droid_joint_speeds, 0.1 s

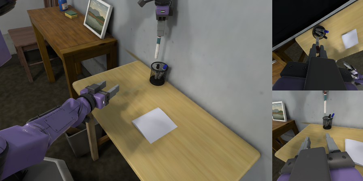R joints 76 -1 57 84 -63 38 -57, 428 257 130, 35 92 -16, 93 -34 10, 55. L joints 122 11 -37 56 52 -79 -12, 600 515 274, 9 0 -100, 10 -100 0, 14. Torso joints 771. Camera 585 -304 618, -7 75 -66, 99 15 7

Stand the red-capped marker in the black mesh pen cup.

[0.00, 0.00, 0.00, 0.01, 0.01, 0.01, -0.02, 0.42, -0.28, 0.03, 0.09, 0.07, 0.00, 0.40, -0.23, 1.00, 0.000]
